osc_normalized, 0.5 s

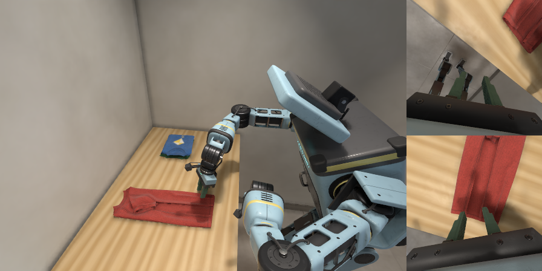R 543 21 919, 20 9 -98, 48 -88 1, 36. L 324 114 905, 3 -25 -97, 41 -88 24, 36. Base. Camera 444 689 1650, 11 -84 -54, -99 -14 1

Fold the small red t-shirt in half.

[-0.071, -0.260, -0.062, -0.081, -0.005, 0.496, 0.35, 0.325, -0.013, -0.061, 0.033, 0.062, 0.498, 0.35, 0.000, 0.000, 0.000]
